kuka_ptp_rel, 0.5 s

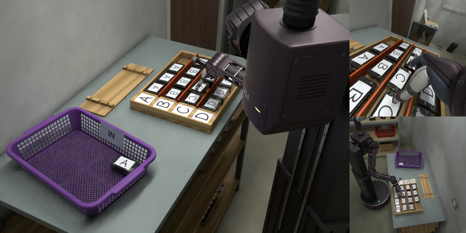R joints -32 8 68 96 3 -53 82, 29 -608 80, 34 -29 -89, -61 -79 2, 81, tips 13 -12 102, 17 87 105, 3 91 104, -11 91 101, -23 90 84. Torso joints 849. Base. Camera 463 648 924, -20 -77 -61, -97 25 1

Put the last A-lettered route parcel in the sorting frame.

PTP_REL {A1 -4.55, A2 -6.21, A3 -14.43, A4 19.98, A5 -3.10, A6 -8.31, A7 -7.33}
